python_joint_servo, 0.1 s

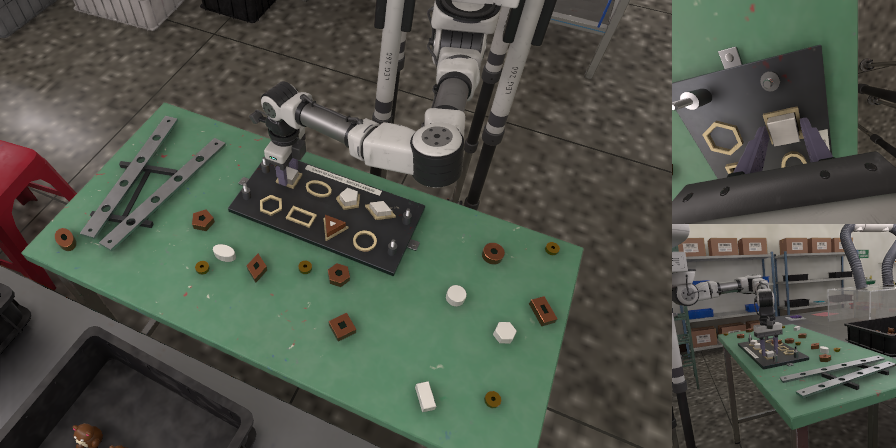R joints -1 94 98 122 -89 -81 -16, 451 -350 38, 0 0 -100, -97 25 0, 45. Torso joints 616. Base. Camera 1272 -89 1023, -57 -10 -81, -18 98 0
arm.servo_j([-0.023, 1.649, 1.712, 2.132, -1.559, -1.413, -0.280])
arm.gripper.move(0.045)
torso.move(0.616)
base.move(0.000, 0.000, 0.000)

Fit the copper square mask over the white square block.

arm.servo_j([-0.043, 1.668, 1.673, 2.136, -1.595, -1.435, -0.271])
arm.gripper.move(0.056)
